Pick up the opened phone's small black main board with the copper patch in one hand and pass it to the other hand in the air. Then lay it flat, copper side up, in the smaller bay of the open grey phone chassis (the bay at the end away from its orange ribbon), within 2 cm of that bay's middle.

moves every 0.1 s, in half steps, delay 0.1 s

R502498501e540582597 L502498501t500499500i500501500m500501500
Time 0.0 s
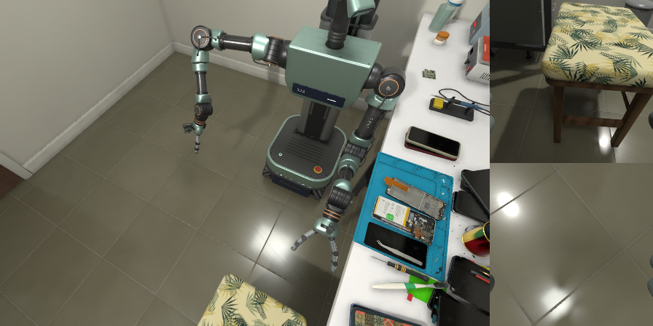C557 R411764465451587493453481586126t500425646i512574647m488574647e449652518 L556735299457544421411496546126t500575645i512426647m488426647e617730413

Re418330360 L499484515503500497500t500491500i500509500m500509500e493496502
R507496494e438362365 L509484522512502492500t500488500i500512500m500512500e492492503
L515462540516502487500t500489500i500511500m500511500
L516454553522502483500t500491500i500511500m500511500
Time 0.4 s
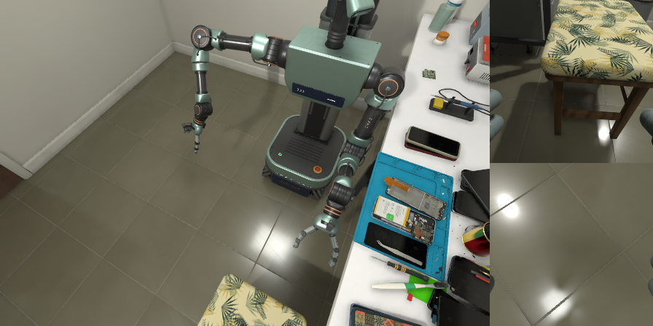C557 R416768464456589488456491589126t500425646i512574647m488574647e449653519 L556731304458549424412498547113t500566646i512436647m488436647e616730414

R501498503e500500500 L514446559524504481500t500493500i500511500m500511500
Re539576596 L512450558524504481500t500494500i500511500m500511500
Re538576598 L512454552522502481500t500494500i500511500m500511500
Re537578600 L513458545519502484500t500494500i500511500m500511500
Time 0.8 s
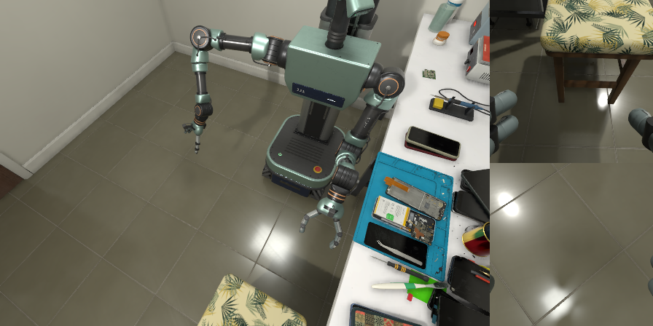C557 R416769464457589488457491590126t500425646i512574647m488574647e449652517 L559721316465566434413502549092t500557646i512448647m488448647e610729412

Re537578600 L510466536515502489500t500493500i500511500m500511500
Re537578600 L508478524512502492500t500492500i500504500m500504500
Re536576597 L503488514t500491500i500505500m500505500
Re536576597 Lt500491500
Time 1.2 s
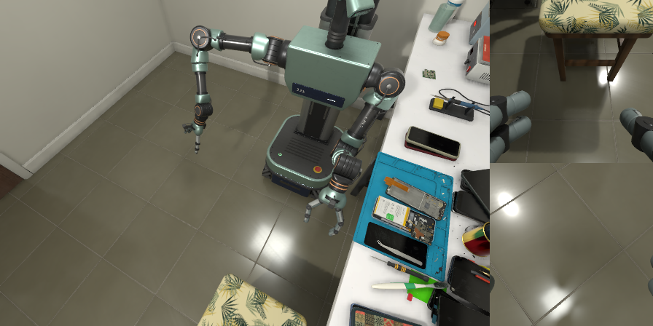C557 R416769464457589488457491590126t500425646i512574647m488574647e449652517 L561715323470575442414505550074t500549646i512458647m488458647e603726410

Re536576597 Lt500500499
Re536574597 Lt500490499i500512499m500512499
Re536574597 Lt500497500i500501500m500501500
Re536574597 Lt500488499i500507499m500507499
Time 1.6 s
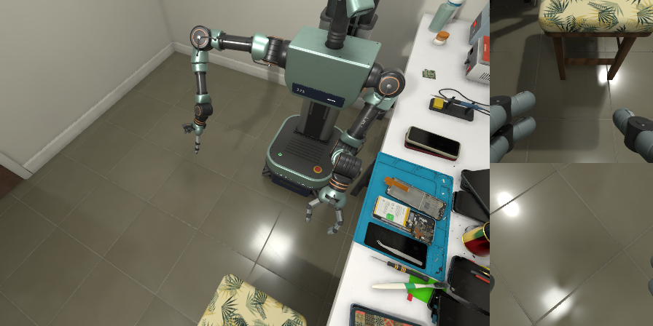C557 R416769464457589488457491590126t500425646i512574647m488574647e449652517 L560715323470576442414505550060t500542645i512464647m488464647e602725410

Re536574597 Lt500501500i500495500m500495500
Re536574597
Re536574597
Re536574597
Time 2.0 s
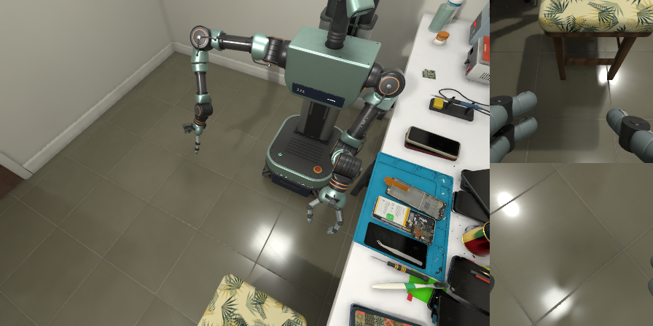C557 R416769464457589488457491590126t500425646i512574647m488574647e449652517 L560715323470576442414505550060t500539645i512462646m488462646e603725410

Re536574597 L504498501
Re536574597
Re536574597
Re536574597 L503498499
Re536574597
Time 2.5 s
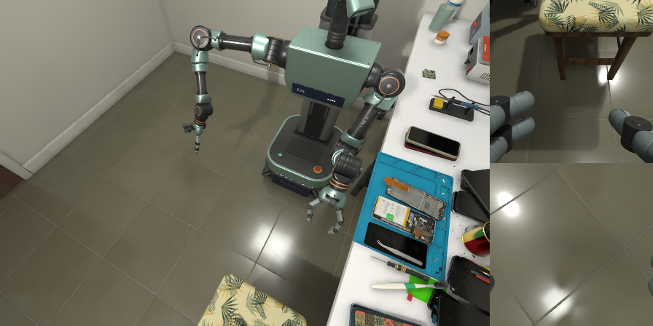C557 R416769464457589488457491590126t500425646i512574647m488574647e449652517 L561715323470576442414505550062t500541645i512461646m488461646e603725410

Re536574597
Re536574597
Re536574597
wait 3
R502490501e499494502 L502492501
R502480501e499486502 L502482501e496482499
R502470501e501474498 L502472501e496472500
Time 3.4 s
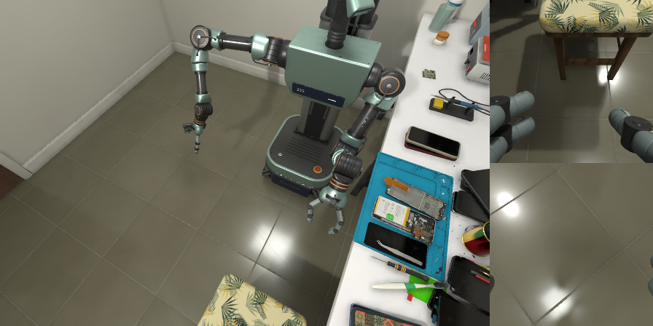C557 R416768464457589488457491590126t500425646i512574647m488574647e449651517 L561714323470576442414505550062t500541645i512461646m488461646e603725409

R501462503e499464497 L502464501e497464501
R501454503e503464510 L502456501e496456499
R501446503e512482541 L502448501500500500500e496454494
R502444501e519498556 L502446501e494454493
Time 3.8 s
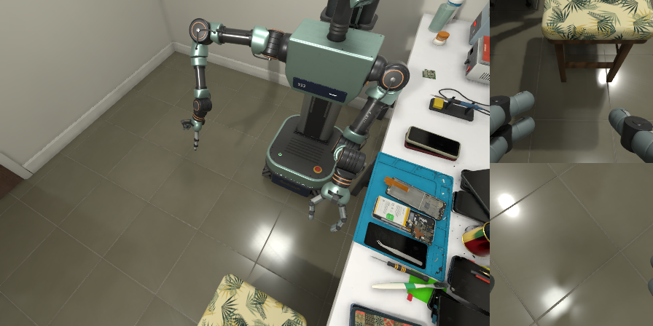C557 R416759464457589488456491590126t500425646i512574647m488574647e449645519 L561706323470576442414505550062t500541645i512461646m488461646e603718409

R502450501e511486532 L502454501e497458497
R502456501e502464505 L502460501e498458499
R502458501e493444485 L502462501e500458500
R501458503e498454495 L502460501e500460500
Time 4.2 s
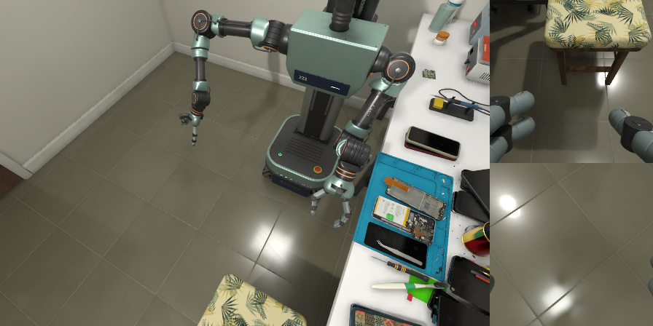C557 R416749464457589488457491590126t500425646i512574647m488574647e452641526 L561696323470576442414505550062t500541645i512461646m488461646e602708408

R501456503e504470512 L502456501e499458497
R501456503e502466505 L502456501500500500500e499458497
R503458503e494446487 L502460501e500458500
R502454501e497450492 L503460499e500458500
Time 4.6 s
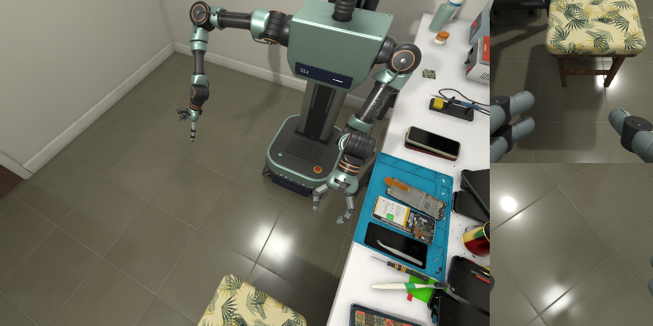C557 R416741464457589488457491590126t500425646i512574647m488574647e452633526 L561687323470576442414505550062t500541645i512461646m488461646e602700408

R502452501e505468510 L502456501e498458499
R502456501e499456497 L502456501e498458499
R503458503e501464503 L502458501e500460500
R501456503e503466508 L503460499e500460500
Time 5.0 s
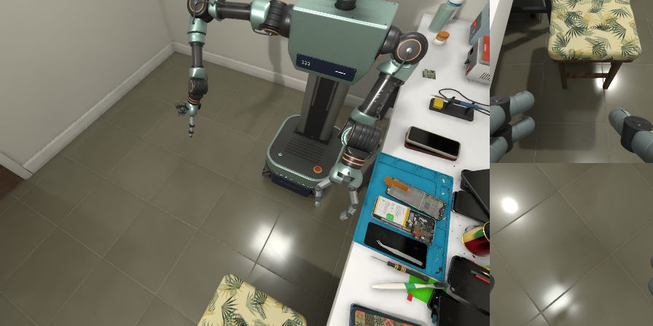C557 R416732464457589488456491590126t500425646i512574647m488574647e452623525 L561678323471576442414505550062t500541645i512461646m488461646e602690408

R502456501e499456497 L502458501e500458500
R502456501e495450490 L502458501e500458500
R501460503e493448485 L502462501e499462502
R501458503e494448487 L502460501e499460502
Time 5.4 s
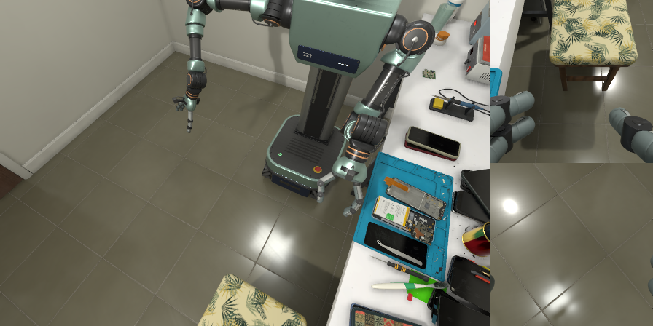C557 R416723464457589488457491590126t500425646i512574647m488574647e452615526 L561669323470576442414505550062t500541645i512461646m488461646e602682408

R502454501e502462505 L502456501e500458500
R504454501e502464507 L504456501e500458500
R503458503e493442480 L504460501e501460503
R501466503e481418444 L502468501e504462506
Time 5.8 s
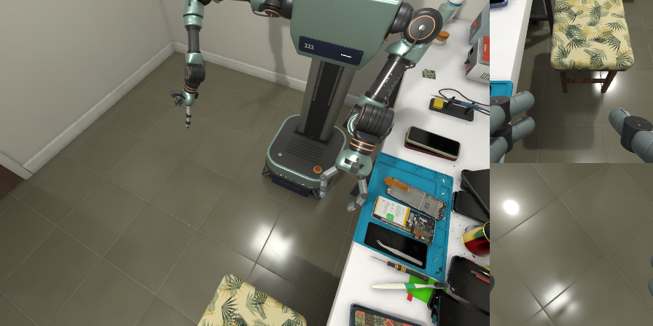C557 R416714464457589488457492590126t500425646i512574647m488574647e452606525 L561660323470576442414505550062t500541645i512461646m488461646e602673408

R502474501e484434447 L502478501e502470505
R503486499e494472476 L502490501
Re500494496
hold
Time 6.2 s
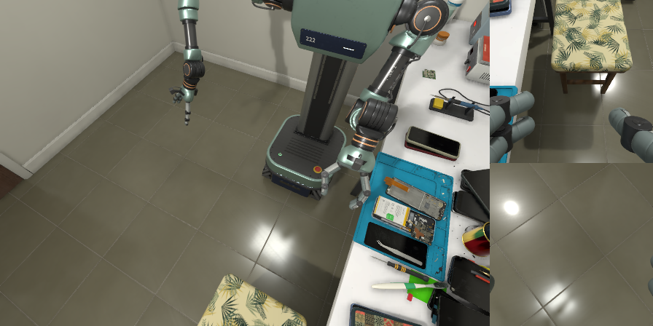C557 R416711464457589488457491590126t500425646i512574647m488574647e449594517 L561657323470576442414505550062t500541645i512461646m488461646e603667409

hold
R502494501
hold
L507482492500502500500
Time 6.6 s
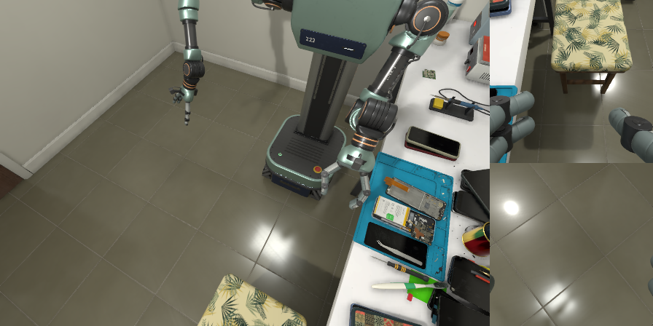C557 R416711464457589488457491590126t500425646i512574647m488574647e449594518 L561657323470576442414505550062t500541645i512461646m488461646e602667409

L513460482501504498500
L529448464502506494500
L550444448504508491500
L571450443504506491500
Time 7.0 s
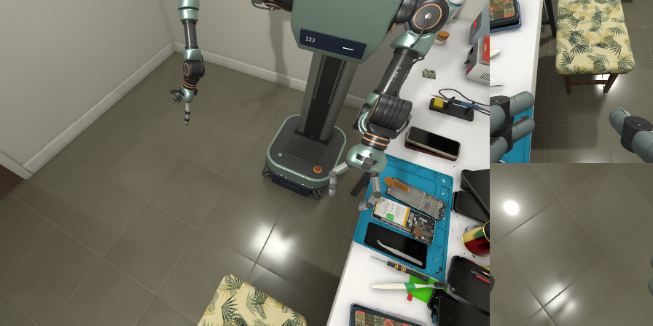C557 R416711464457589488457491590126t500425646i512574647m488574647e449594518 L565649318471577444416507553062t500541645i512461646m488461646e606664400

L584464446505504491500
L590480453507502492500
L597490458507500492500
L599502465507500492500
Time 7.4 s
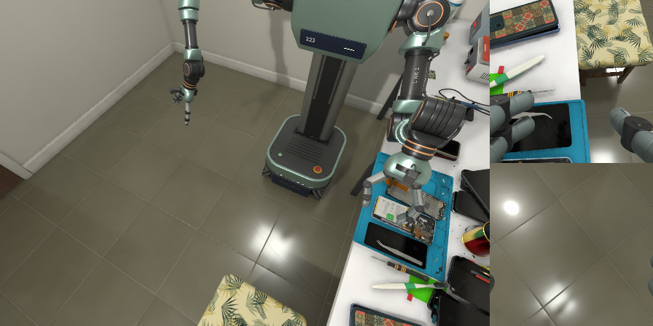C557 R416711464457589488457491590126t500425646i512574647m488574647e449594518 L583643306475582448418510556062t500541645i512461646m488461646e625655382

L604512469508498495500
L600522478510496497500
L600530484510496497500
L585534489508496497500
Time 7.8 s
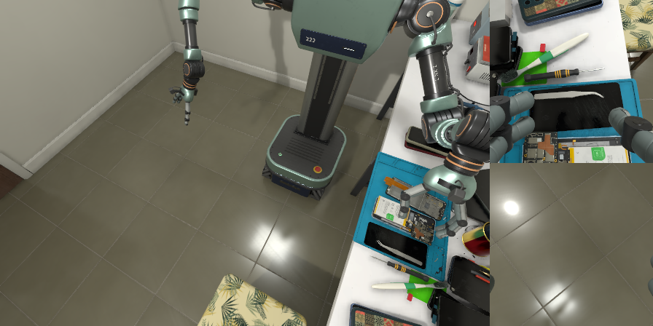C557 R416710464457589488457491590126t500425646i512574647m488574647e449594518 L605647300479586454417510555062t500541645i512461646m488461646e648648378

L566536495505496498500
L545534500504498500500
L527526502503498499500
L514516503
